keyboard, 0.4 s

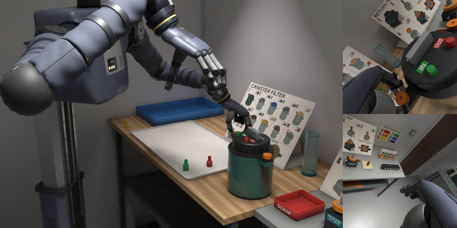R 48 217 865, 0 100 0, 95 0 -31, 96, tips 15 -12 123, 21 106 124, 4 106 125, -13 107 122, -28 104 102. L 245 544 1445, 0 100 1, -100 0 8, 20, tips 15 -29 124, 24 -64 125, 7 -64 125, -10 -41 58, -21 -40 53. Base. Camera 1578, 0 31 95, 100 1 0

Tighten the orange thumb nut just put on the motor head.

L> d1 e21 x15 thumb 0 5 1 index 0 -1 0 middle -1 -2 1
